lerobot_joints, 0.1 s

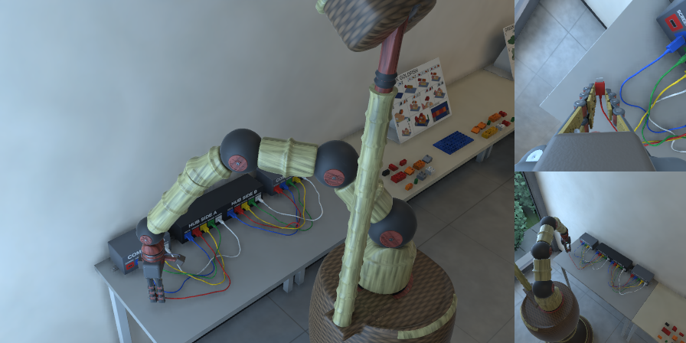R joints -45 44 34 67 0 34 -8, 498 464 61, 1 0 -100, 80 -60 0, 19. Torso joints 344. Base. Camera -592 879 1423, 65 -46 -61, -57 -82 3
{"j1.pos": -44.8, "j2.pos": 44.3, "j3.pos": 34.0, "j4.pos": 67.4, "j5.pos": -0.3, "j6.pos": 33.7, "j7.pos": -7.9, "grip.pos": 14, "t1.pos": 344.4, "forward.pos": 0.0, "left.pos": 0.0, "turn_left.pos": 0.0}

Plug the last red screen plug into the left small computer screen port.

{"j1.pos": -43.3, "j2.pos": 47.3, "j3.pos": 31.9, "j4.pos": 63.8, "j5.pos": -0.3, "j6.pos": 36.4, "j7.pos": 0.6, "grip.pos": 7, "t1.pos": 344.4, "forward.pos": 0.1, "left.pos": 0.0, "turn_left.pos": 0.0}
